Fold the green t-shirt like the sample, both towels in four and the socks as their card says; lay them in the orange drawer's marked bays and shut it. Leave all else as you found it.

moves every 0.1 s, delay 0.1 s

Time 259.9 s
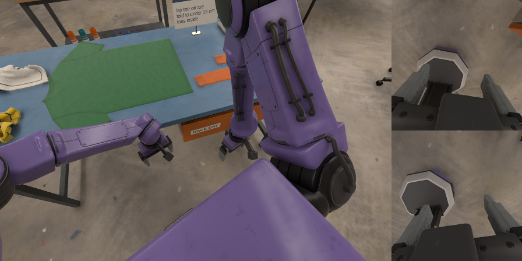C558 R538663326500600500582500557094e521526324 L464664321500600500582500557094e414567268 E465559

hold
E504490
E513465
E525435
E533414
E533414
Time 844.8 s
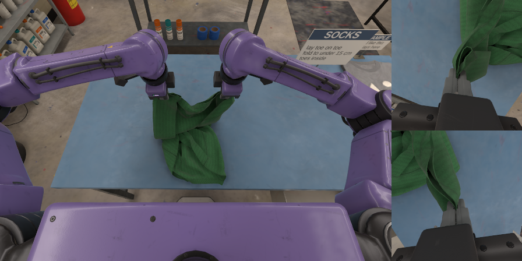C562 R525614345500596526499474596006e602579301 L475614344501597526500526403005e396563300 E500563

R503475526503500500500e492492506 L493475526503500500500
R502482518 L495482518
hold
hold
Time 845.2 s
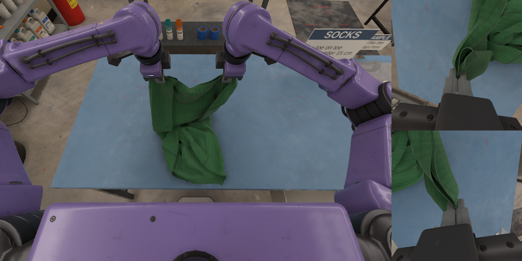C562 R526605354500596529499471596006e599576303 L473605353501596529501529404005e397560300 E500563

hold
hold
L500500500
hold
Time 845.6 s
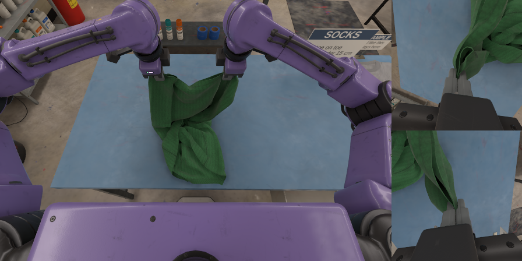C562 R526604354500595530499470595006e599576303 L473604354501596529501529404005e398560300 E500563

hold
B506500500
B518500500
B533500500
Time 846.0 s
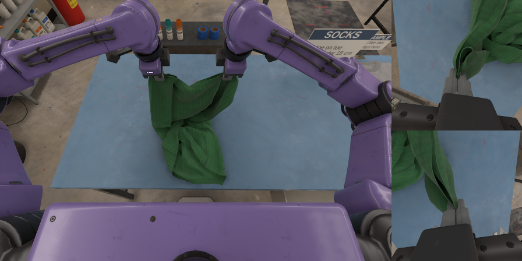C562 R526604355500595530499470595006e599576304 L473604354501596529501529404005e398560301 E500563

B546500500
B555500500
R500502505 B561500500
B561500500
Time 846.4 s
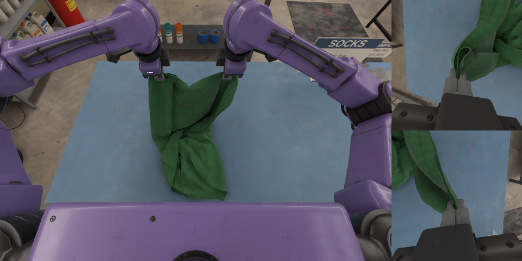C562 R526604354500595530499470595006e599576304 L473604354501596529501529404005e398560300 E500563

B558500501
B549500501
B538500500
B524500500
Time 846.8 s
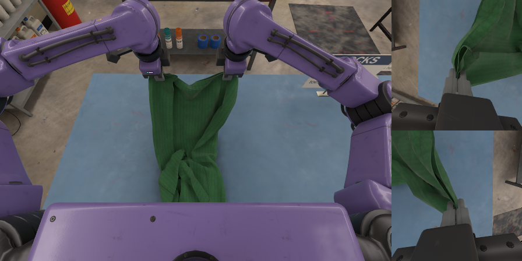C563 R526605354500596529499471596006e599576303 L473605354501596529501529404005e398560299 E500563

hold
hold
hold
hold
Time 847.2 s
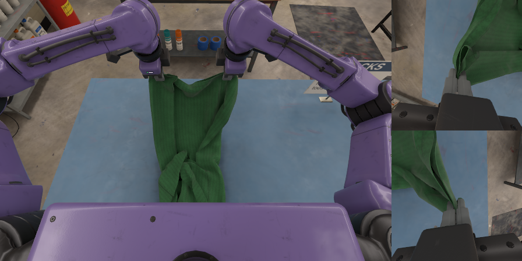C563 R526605354500596529499471596006e599576303 L473605354501596529501529404005e398560299 E500563

hold
hold
hold
hold
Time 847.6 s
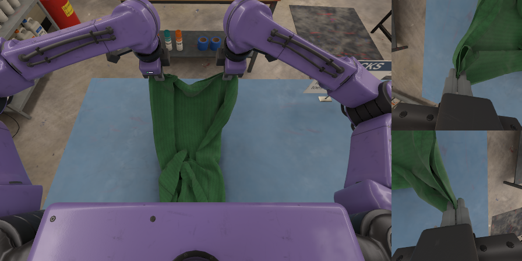C563 R526605354500596530499470596006e599576303 L473605354501596529501529404005e398560300 E500563

hold
hold
hold
hold
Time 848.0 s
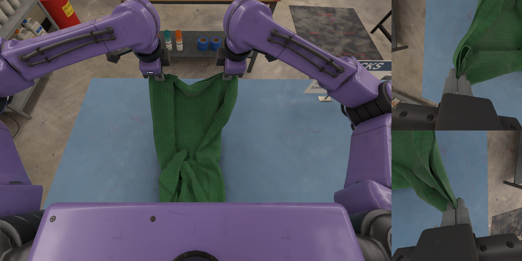C562 R526604355500595530499470595006e599576304 L473604354501596529501529404005e398560301 E500563

hold
hold
hold
R500511512503500500500 L499511512503500500500
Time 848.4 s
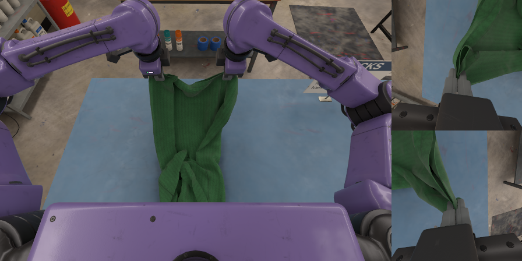C562 R526604354500596530499470596006e599576303 L473604354501596529501529404005e398560300 E500563

R500522525506500500500 L499522524506500500500
R499531534508500500500e493527500 L498532534508500500500
R499533537509500500500e491528500 L498532537509500500500
R499533536509500500500e491527499 L498533537509500500500
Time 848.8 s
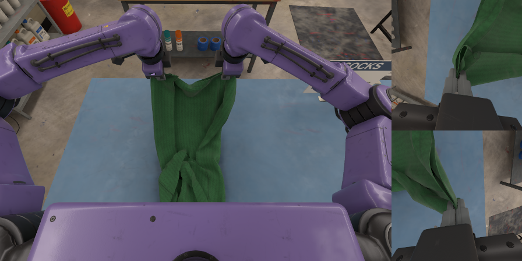C562 R526610361500594534499466594006e598580304 L472610360501594534501534406005e399563302 E500563

R500532536509500500500e491523499 L498532535509500500500
R500531535509499500500e491520499 L498532535509500500500
R500532535509499500500e490519499 L498532535509500500500
R500535532507500500500e490517499 L499534532507500500500
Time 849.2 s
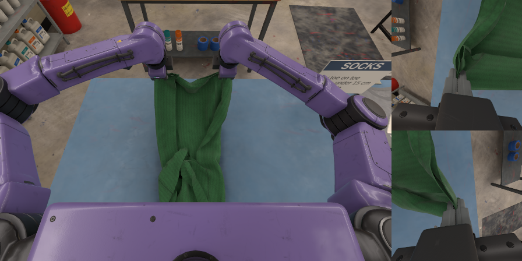C562 R526621374500590543500457590006e594588304 L472622373500591542501542409005e401570304 E500563

R499537528505500501500e489517499 L499537528506500500500
R500539525504500500500e488515500 L500539525
R500538524e487514500 L500539524504500500500
R500539524503500500500e486512501 L500539524
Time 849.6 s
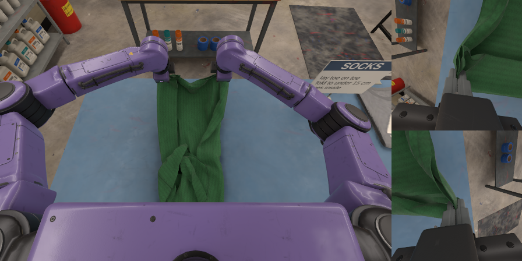C562 R526634384500588548500452588006e590594304 L472634383500588548501548412005e405577305 E500563

R500539525503500500500e484512501 L500539524503500500500
R500540524503500500500e482511501 L499539524503500500500
R500539524503499500500e480510502 L500539524
R499538522e479509502 L500538522
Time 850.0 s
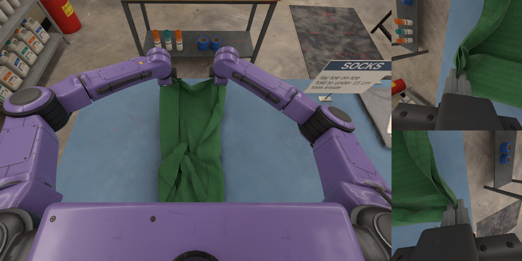C562 R526648393500586551499449586006e584598304 L472648392500586550501550414005e412584307 E500563

R500538520e476509503 L500538520
R500538519e473508502 L500537519
R500535518 L500535518
R500524513 L500525513
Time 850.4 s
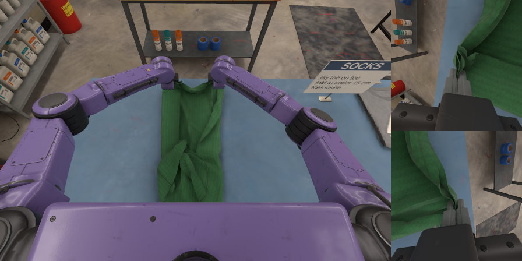C562 R526661400500586552499448586006e576601305 L472662399500586551501551414005e421590309 E500563

R500512506
hold
hold
L500500500501500500500
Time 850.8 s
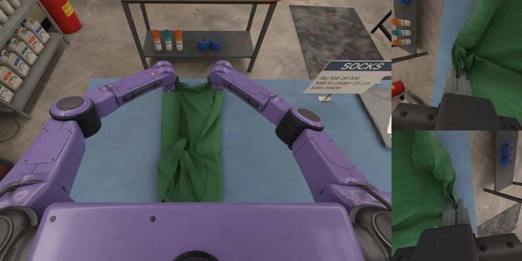C562 R526668403500585552499448585006e570602305 L472668402500586551501551414005e426593309 E500563

L500500500
hold
hold
R501502501499500500500 L500503501499500500500
